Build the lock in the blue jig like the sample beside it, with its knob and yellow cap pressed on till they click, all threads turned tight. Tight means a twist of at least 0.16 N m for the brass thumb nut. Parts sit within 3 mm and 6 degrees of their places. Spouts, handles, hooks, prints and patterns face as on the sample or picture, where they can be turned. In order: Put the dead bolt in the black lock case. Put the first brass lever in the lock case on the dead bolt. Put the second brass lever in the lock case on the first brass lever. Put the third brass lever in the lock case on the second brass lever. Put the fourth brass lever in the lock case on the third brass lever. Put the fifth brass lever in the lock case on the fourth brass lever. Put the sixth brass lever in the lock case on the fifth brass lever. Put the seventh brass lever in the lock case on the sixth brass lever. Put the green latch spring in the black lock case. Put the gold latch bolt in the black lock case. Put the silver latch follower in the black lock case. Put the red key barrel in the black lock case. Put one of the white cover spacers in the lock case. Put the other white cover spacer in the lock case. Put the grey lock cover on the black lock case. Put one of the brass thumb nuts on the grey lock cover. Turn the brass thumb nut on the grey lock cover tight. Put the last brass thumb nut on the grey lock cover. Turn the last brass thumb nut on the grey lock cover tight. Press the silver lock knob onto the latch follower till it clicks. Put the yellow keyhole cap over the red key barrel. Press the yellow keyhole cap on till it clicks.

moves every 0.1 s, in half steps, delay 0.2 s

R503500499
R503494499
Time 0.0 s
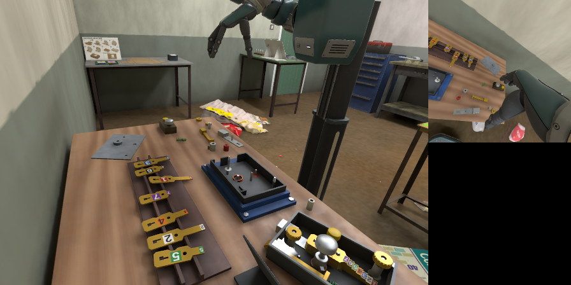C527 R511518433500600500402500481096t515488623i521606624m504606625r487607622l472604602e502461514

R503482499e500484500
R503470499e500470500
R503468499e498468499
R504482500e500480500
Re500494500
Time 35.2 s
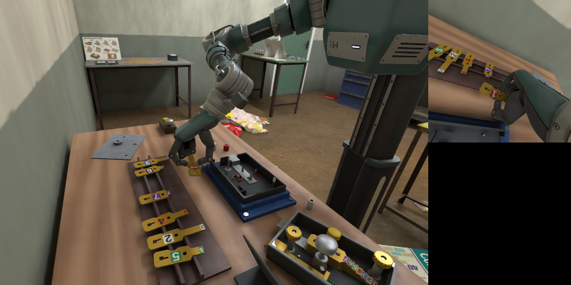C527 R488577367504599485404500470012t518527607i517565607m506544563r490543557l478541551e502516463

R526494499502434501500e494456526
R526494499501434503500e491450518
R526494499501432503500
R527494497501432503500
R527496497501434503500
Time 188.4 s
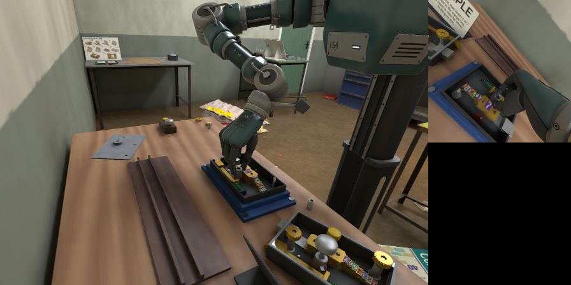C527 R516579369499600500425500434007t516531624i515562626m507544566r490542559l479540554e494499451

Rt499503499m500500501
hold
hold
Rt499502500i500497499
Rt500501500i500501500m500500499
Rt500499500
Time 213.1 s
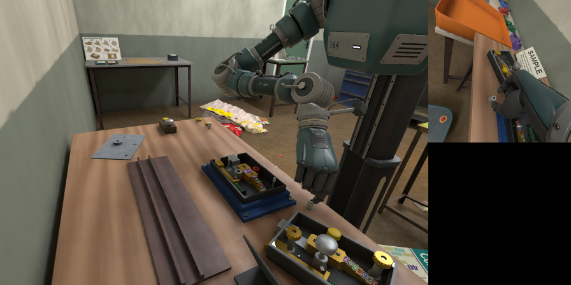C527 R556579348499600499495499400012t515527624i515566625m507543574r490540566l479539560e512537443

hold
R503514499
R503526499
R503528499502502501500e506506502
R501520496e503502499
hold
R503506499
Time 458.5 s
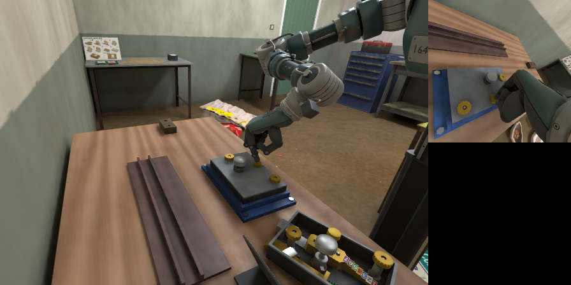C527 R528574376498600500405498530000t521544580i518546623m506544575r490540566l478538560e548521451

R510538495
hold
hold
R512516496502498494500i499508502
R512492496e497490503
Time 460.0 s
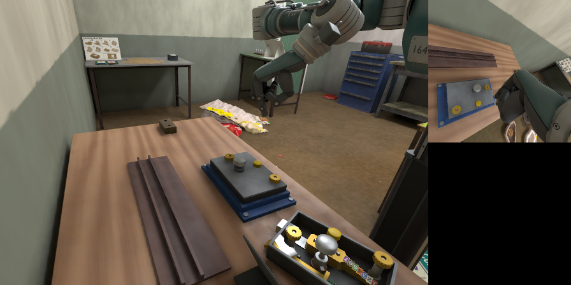C527 R529542376499600500404499529000t521544580i517548625m506544575r490540566l478539560e539495450

hold
hold
Ri500501500
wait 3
Ri500502501
hold
hold
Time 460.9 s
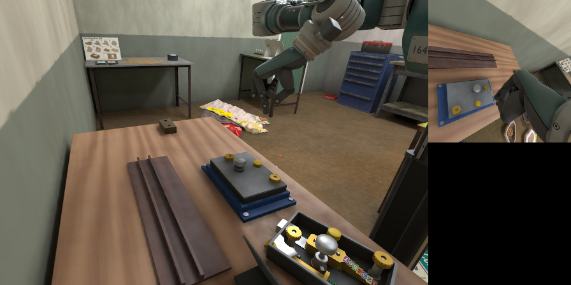C527 R529542376500600500404500529000t521544580i518545624m506544575r490540566l478539560e539493450

Rt500501502i499504501
Rt499498518i499517504m500501511
Rt497481538i501534504m499513533
Rt495458541i505551500m499541547l501500500
Rt495447526i505543497m500555539
Rt497461508i505529495m502550518
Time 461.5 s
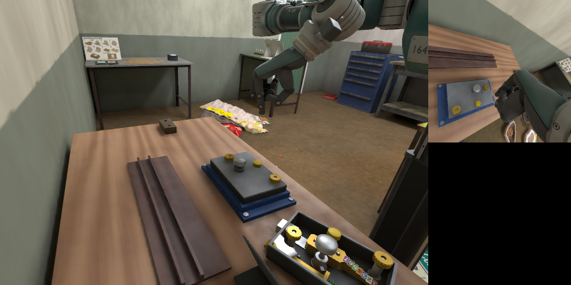C527 R529542376500600500404500528000t520542598i517561628m506544587r490540566l478539560e539493450

Rt499480499i503515496m502528503
Rt500492498i502506498m501512499
hold
Rm500502500
hold
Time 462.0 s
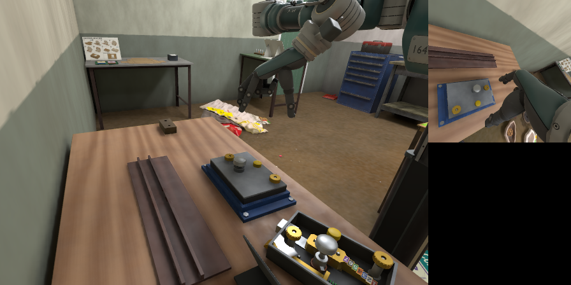C527 R529542376500600500404500529096t515489624i523603625m507604625r490540566l478538560e539493450

hold
hold
hold
hold
hold
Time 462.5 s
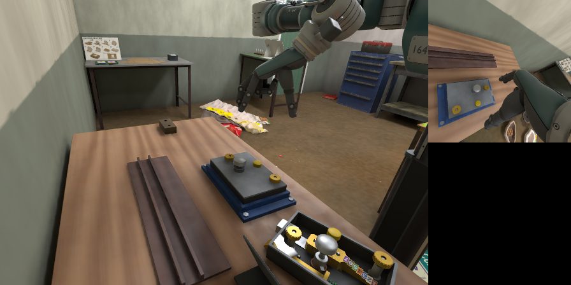C527 R529542376500600500404500529096t515487623i523603625m507606625r490540566l478538560e539493450

hold
hold
hold
hold
hold
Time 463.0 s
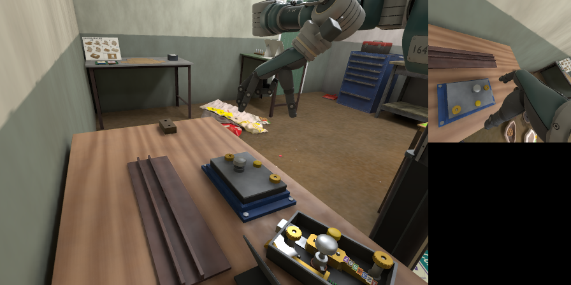C527 R529542376500600500404500529096t515487623i523603625m507606625r490540566l478538560e539493450

done
